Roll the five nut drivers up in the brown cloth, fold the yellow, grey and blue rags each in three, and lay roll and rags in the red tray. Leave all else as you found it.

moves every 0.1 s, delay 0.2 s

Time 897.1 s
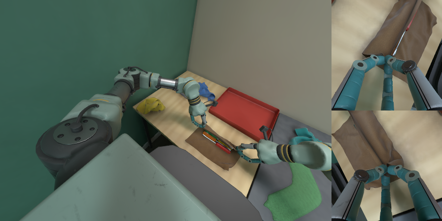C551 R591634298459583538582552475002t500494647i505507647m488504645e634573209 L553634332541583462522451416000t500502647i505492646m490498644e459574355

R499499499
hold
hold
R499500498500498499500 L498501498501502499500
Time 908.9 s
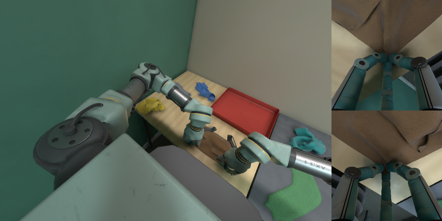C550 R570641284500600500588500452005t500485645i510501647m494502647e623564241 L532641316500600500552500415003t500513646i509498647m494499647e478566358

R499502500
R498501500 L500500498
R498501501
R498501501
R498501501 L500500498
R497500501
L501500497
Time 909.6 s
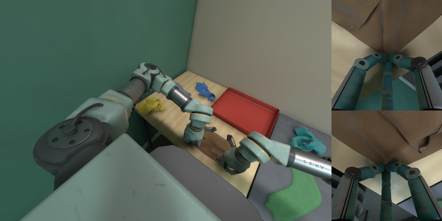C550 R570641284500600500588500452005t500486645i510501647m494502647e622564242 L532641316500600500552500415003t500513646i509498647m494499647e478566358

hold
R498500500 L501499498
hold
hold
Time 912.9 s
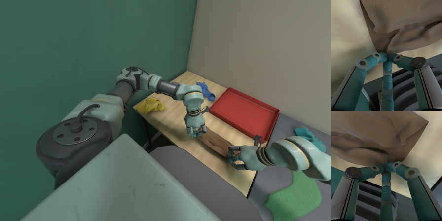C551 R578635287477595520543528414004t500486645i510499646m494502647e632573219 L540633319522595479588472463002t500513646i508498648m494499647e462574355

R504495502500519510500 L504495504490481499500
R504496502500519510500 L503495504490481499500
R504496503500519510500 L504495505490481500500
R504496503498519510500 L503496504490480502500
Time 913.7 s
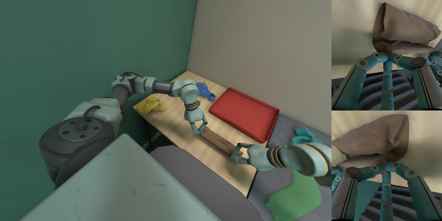C550 R580632290466589530491529405004t500486645i510499646m495503647e632580209 L544630322533589469594470516002t500513646i508498647m494499647e455580353

R503497503494519509500 L504497504491481505500
R504497502495519509500 L503497504491481505500
R504498502495519509500 L503497504491481505500
R504498502494519509500 L503497503491481505500
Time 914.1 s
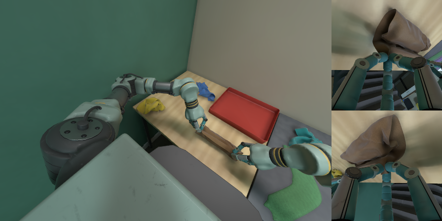C551 R582632291464587532466520408004t500486645i510499646m495503647e631583208 L545630324535587466589480541002t500513646i508498647m494499647e455582353

R503498502494519509500 L503497503491482505500
R503498502495518508500 L503498503491483505500
R503498502496515507500 L502498504492485504500
R502498501497510505500 L501498502495490503500
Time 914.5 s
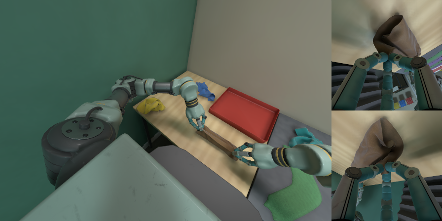C551 R583631292462586535443508418004t500486645i510499646m495503647e631585207 L546629325538586465578491562002t500513646i508499647m494499647e454584352

hold
hold
hold
R501499500498506502500 L501499501497494502500
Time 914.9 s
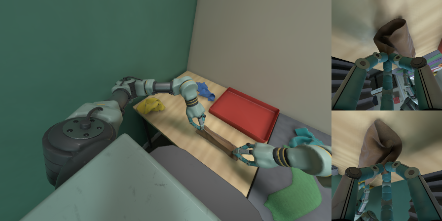C551 R584631293461585536434502425004t500486645i510498646m495503647e630587206 L547629326539585464571498571002t500513646i508499647m494499648e454586351

R503499501495512505500 L502499503494488505500
R504499502493516508500 L503499505492483507500
R504499503492518509500 L503499505491482507500
R504500503492518509500 L504500505491481507500
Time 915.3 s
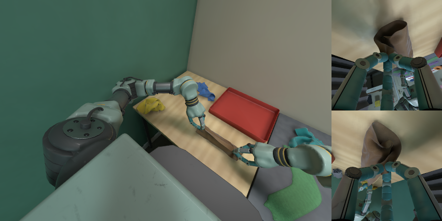C551 R584631294461584537427496431003t500486645i510498646m496503647e630588206 L548629327539584463564504577002t500513646i508499647m494499648e455586351

R504499503492519509500 L504500505491481507500
R504499503492519509500 L504499506491481508500
R504499503492519509500 L503499505491482508500
R504500503491519509500m514491491 L503499506491481508500
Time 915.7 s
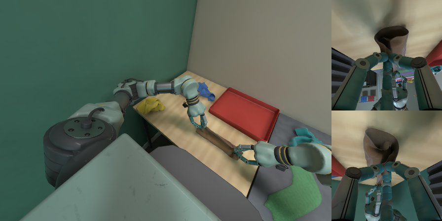C551 R586631295459583537415481450003t500487645i510498646m496503647e629590206 L550629329540584463544518588002t500513646i508499647m494498648e456588350

R505500503491519509500 L503500505491481507500
R506501503491519508500 L504501506491481507500
R506502503491518508500 L504503507491482508500
R506503504491518508500 L505503507491482508500
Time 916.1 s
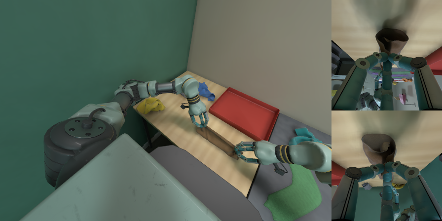C551 R587632297459583538409467474003t500486645i510498646m496504647e628592206 L551630331541583462520532592002t500512645i508499647m494498648e457589350

R506504505491518508500 L506504506491482508500
R506504505492518508500 L506504506492482508500
R505503505493516507500 L505503506493484508500
R503501502495510505500 L502501504495489505500
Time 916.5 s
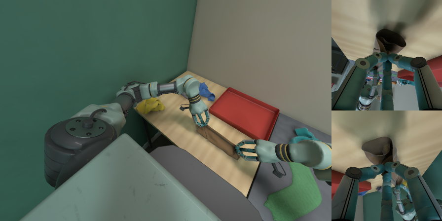C551 R590633299459583538410456499002t500487644i510498646m496503647e627593207 L553631333541583462495544590002t500512645i508499647m494498648e459591349

hold
L499499500
hold
hold
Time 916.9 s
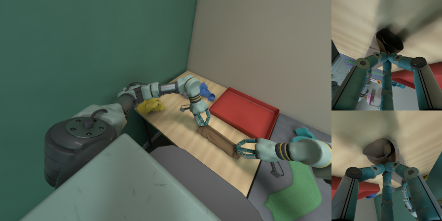C551 R591634300459583538414451512002t500488644i510498646m496503647e626595208 L554632335541583462482548585002t500512645i508499647m494498648e461592349

R501500500499502500500 L500501501499498501500
R502502501498504501500 L501503502498496502500
R503503502498506502500 L502504503498495503500
R503504502497506503500 L502504503498494503500
R503504502497506503500 L502504503498494502500
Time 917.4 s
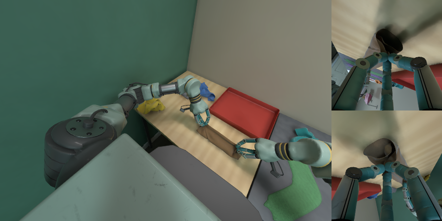C551 R591635300459583538414451515002t500488644i510498646m496503647e626595209 L555633335541583462478550584002t500512645i508499647m494498648e461593349

R503503502497505502500 L502504503497494502500
R502503501498504502500 L502505503
R502504501499503501500 L501505503499497501500
R502505501 L501506502500499501500
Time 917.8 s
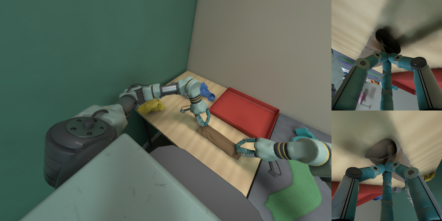C551 R593637301459583538417449523002t500488644i510498646m496504647e625596209 L556635337541583462471551581002t500512645i508499647m494497648e462594348

R502505501 L500505502
R502504500 L500506502
R502504500 L500505502
Rm515490490
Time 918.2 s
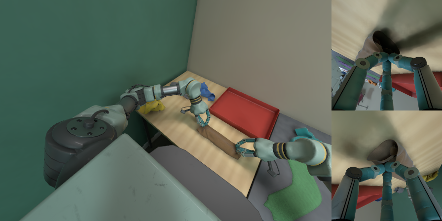C551 R593639302459583538418448525002t500488644i509498646m496504647e624597210 L557638338541583462470552580002t500512645i508499647m495497648e463594348

R500501499
hold
hold
hold
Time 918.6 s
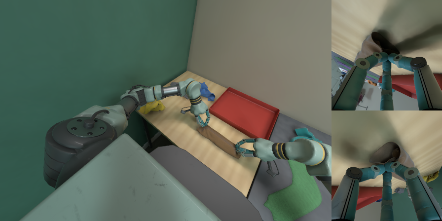C551 R594640302459583538418448525002t500488644i509498646m496504648e624598210 L557639338541583462470552580002t500512645i508499647m495497648e464595347

Rt500503499i487500494m512492492 Lt500494497i486504492m513507491
Rt500498501i495505498m502498496 Lt500499499i495499496m503501495
Rt500493502i505510500m491504498 Lt500506500i506493498m492495498
Rt500491502i509512501m487506499 Lt500508501i510491499m488493499
Rt500493502i511512502m487506500 L499499499t500508502i511490501m487492501
Ri507506501m492504501 Li507495501m492495501
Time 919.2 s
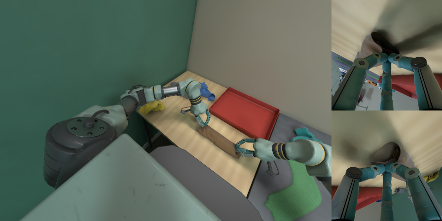C551 R594640302459583538418448525004t500486645i509500645m493505647e624598210 L557639338541583462469552580004t500513645i508498646m493496646e464595347

Ri502502500 Lm497498501
hold
Lm501500500
hold
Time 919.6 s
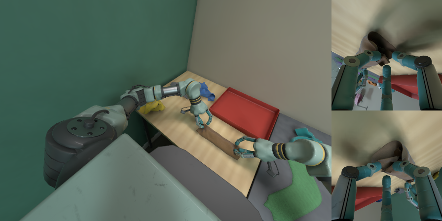C551 R594640302459583538418448525026t500479647i518511647m482510647e624598209 L557639338541583462469551580026t500520647i518490646m482489647e463595347

Rm501500500
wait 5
R500496498 L498496500
R502493497 L497493502
R504490496 L495490503
R504490495 L495489503
R504490495 L495489503
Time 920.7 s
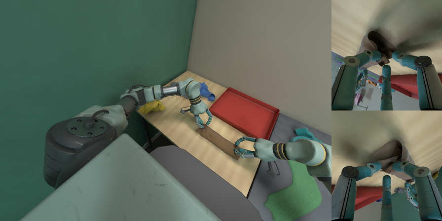C551 R594639302459583538418448525025t500479647i518511647m483510646e624597209 L556638338541583462469552580026t500521647i518490646m482489647e463594347

R504489494 L495489503
R504489495 L495489504
R504489495 L495489504
R503490495 L495490503
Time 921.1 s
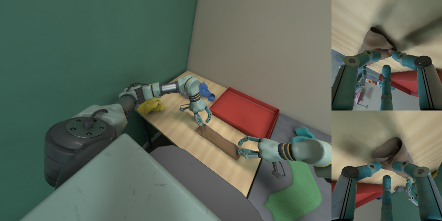C551 R596636300459583538418448525025t500479647i518511647m483510646e626595208 L555635340541583462469551580026t500521647i518490646m482489647e462592348

R503491496 L495491502
R502494497
hold
hold
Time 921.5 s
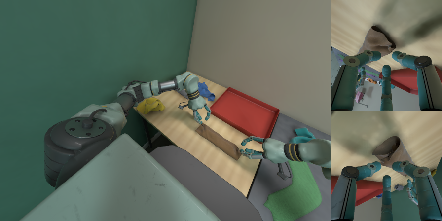C551 R597633299459583538418448525025t500479647i518511647m483510646e627593206 L553632341541583462470551580026t500521647i518490646m482489647e460591349

hold
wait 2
R499496499t500496500i503502500m496502500 L499497501502501500500t500504500i503498501m496498500
R499494499500499499500t500491500i508504500m491505500 L498494502504503500500t500509500i508495501m492496500
R499490499501498497500i508504500 L496490505508505501500i507496500
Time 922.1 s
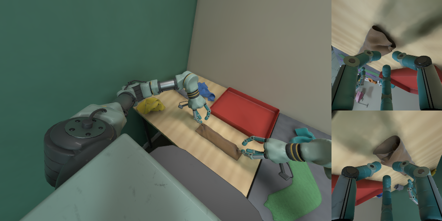C551 R598632299459583538418448525025t500479647i518511647m483510647e627593206 L553631342541583462470551580026t500521647i518489646m482489647e460590350

R498487499501497495500 L495487506511507502500
R498483500502496494500 L494483508515510503500
R498480500502495494500 L493481510517511503500
R498480500502495494500 L493481511518512504500
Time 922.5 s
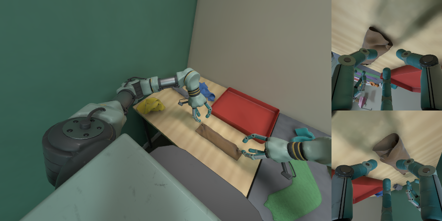C551 R598629298461584538416451522043t500470647i525515647m474515647e628591207 L552628344537587468474542587042t500529647i525486646m475486647e460587351

R497480500501494494500 L493482510518513504500
R496481500502494493500 L494484508517514506500
R495482500502494493500 L494487508516514507500
R494484500502494493500 L494490506515514509500
